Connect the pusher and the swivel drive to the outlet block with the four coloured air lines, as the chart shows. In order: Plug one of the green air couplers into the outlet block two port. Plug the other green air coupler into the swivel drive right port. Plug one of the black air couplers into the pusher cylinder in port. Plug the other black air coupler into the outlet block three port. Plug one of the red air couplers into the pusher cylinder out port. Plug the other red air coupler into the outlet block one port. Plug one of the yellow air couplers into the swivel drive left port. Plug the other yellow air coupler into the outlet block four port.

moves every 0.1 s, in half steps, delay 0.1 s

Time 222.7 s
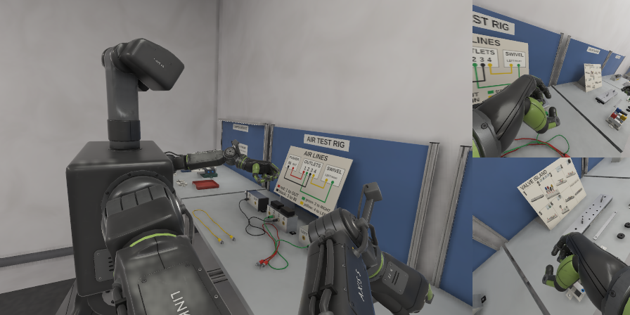C511 R575578353531565569580521444012t517528606i517566608m506544574r490540566l479539559e505550269 L536568475526556422404526487011t517472606i518435607m506456574r490460565l479461559e422563513

L515582473516554508500
L516582471518554511500
L515582473518554511500
L514584473518554511500
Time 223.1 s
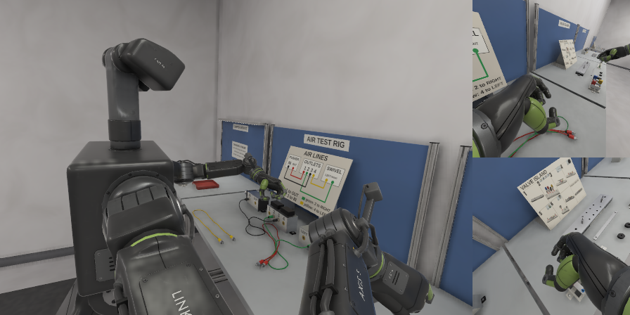C511 R576578353531565569580521444012t517528606i517566608m506544574r490540566l479539559e505550269 L539585469490567426406518529012t517472606i518434607m506456574r490460566l479461560e443570507

L512584470518552509500
L511586468519552507500
L502590463522548502500e596486426
L490592460526540496500
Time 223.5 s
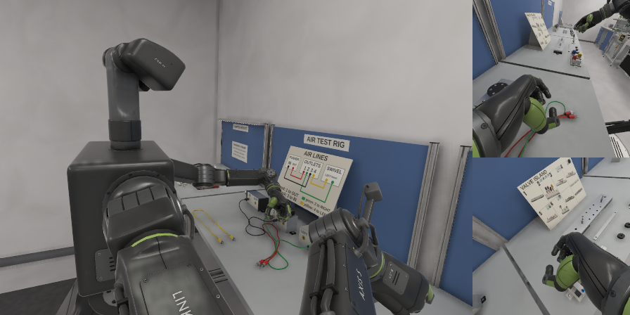C511 R576578353531565569580521444012t517528606i517566608m506544574r490540566l479539559e505550269 L541604462460574445424507564012t517472606i518434607m506456574r490460566l479461560e466569494

L474582464528526487500
L464568466526512480500
L464552474520502480500
L472536480513500483500
